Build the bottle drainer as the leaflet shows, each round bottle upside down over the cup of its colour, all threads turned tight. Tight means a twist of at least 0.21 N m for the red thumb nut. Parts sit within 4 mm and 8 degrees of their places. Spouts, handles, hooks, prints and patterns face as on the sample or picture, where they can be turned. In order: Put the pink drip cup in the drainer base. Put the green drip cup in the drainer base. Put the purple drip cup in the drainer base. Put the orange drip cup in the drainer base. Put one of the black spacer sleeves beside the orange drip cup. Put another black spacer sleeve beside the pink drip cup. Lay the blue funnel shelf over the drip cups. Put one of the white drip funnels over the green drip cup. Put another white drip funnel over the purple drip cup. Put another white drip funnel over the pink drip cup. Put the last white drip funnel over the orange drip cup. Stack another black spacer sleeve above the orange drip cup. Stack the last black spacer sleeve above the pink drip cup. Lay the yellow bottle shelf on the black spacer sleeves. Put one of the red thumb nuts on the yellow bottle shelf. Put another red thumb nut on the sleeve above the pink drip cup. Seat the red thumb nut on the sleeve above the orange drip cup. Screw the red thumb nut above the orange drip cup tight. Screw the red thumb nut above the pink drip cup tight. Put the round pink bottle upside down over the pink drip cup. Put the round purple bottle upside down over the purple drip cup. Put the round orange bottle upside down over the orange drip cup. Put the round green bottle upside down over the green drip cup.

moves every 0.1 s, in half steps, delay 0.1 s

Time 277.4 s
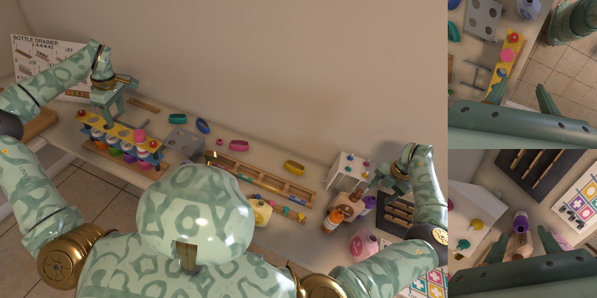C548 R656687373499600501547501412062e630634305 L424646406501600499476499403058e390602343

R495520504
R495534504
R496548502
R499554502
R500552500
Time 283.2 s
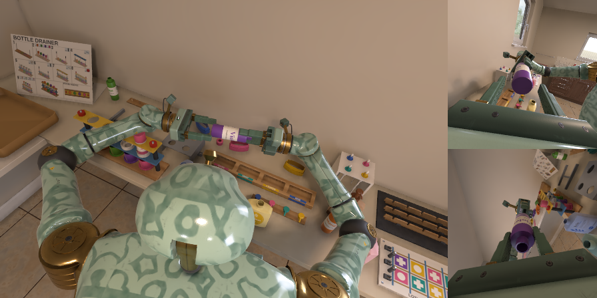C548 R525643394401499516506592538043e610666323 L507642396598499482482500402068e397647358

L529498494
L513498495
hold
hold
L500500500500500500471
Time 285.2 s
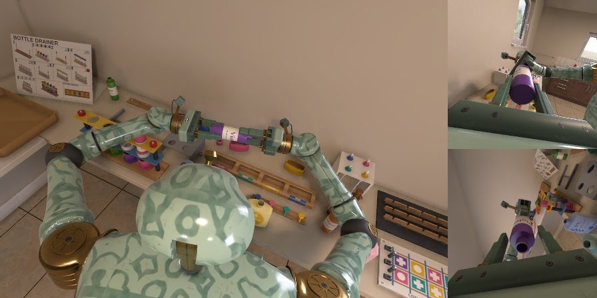C548 R525643393401499515505592538062e611665323 L512642395598499482482500402043e401646361

R559502486498500496500 L444498517489496519500
R581508479494500491500 L426498521481494533500
R590524471483502478500 L418498525474492543500
R587540464474506467500 L416498529471490548500
R587548461470506459500 L415496530471488551500
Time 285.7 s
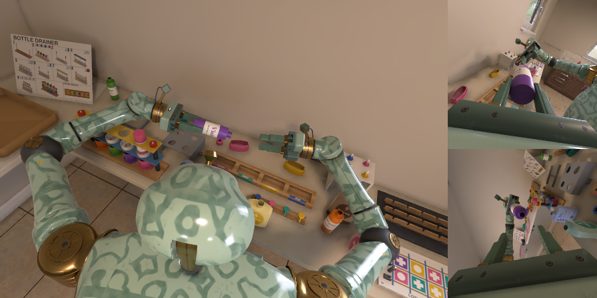C548 R544647389402512517517594530062e620661315 L494643400596523485490480403043e393635356

R588552459466506454500 L412496531472486554500
R587552457468508452500 L409496531473482552500e505432489
R589552458468512452500 L409496531476478551500
R589550458469514454500 L410496529478476551500
R590552456470516452500 L409496531478474551500
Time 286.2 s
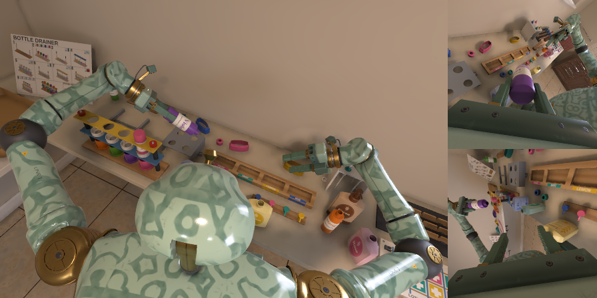C548 R568661378419556515557582500062e630647302 L470642409578562489521457412043e392617352

R592552457470516452500 L408494533481472550500
R592548457473518451500 L409494531484470550500
R595548457476520451500 L408492533487466550500
R595548457479522451500 L406490532490464549500
R593546458480524452500 L406490532492464549500
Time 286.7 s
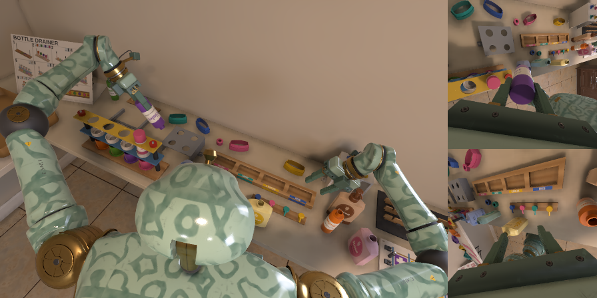C548 R594675367454588510583547471062e634639292 L445641418546589495564463432043e398605352

R592544457482524450500 L408490533495464548500e539486511
R584540461484522454500 L414502532499466546500e530502516
R573534466486518461500 L421520528498468540500e524508515
R553522477491512471500 L439548520500474532500e506514512
R533514484494508481500 L459572513499484522500e488528506
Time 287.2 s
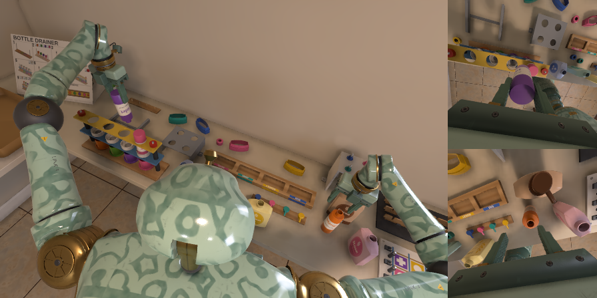C548 R617686357493600502586507449062e636638286 L421643426509600500591492460043e406602355

R515506493 L478566507499492512500
L493546503
L500520500502500501500
hold
L501498498
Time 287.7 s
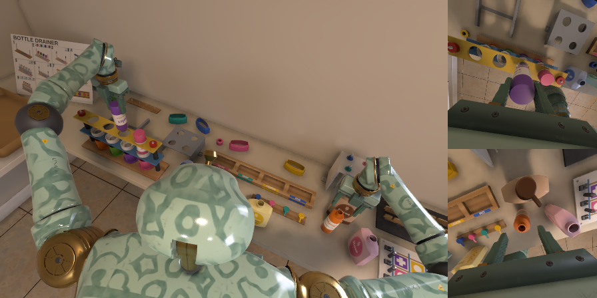C548 R620687356499600500585501447062e636638285 L417655427501600500594499465043e404608357

hold
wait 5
L498514499
L497528500497500500500
L497536500
L500536500500500500500
